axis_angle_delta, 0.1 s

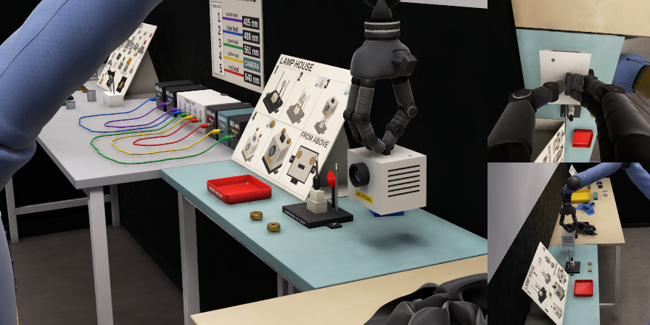R 816 -147 199, 0 0 -100, -100 -9 0, 6, tips 0 -15 175, 15 13 178, -15 13 177. Base. Camera 170 -1402 525, 29 92 -25, 95 -31 -3

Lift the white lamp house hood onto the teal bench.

position: -0.1 0.1 -4.5; rotation: -0.32 -0.95 0.02 0.3; gripper: 0.0; thumb: 0.0 2.4 -1.2; index: 0.0 -2.0 -0.9; middle: 0.0 -1.9 -0.8
base: 0.0 0.0 0.0
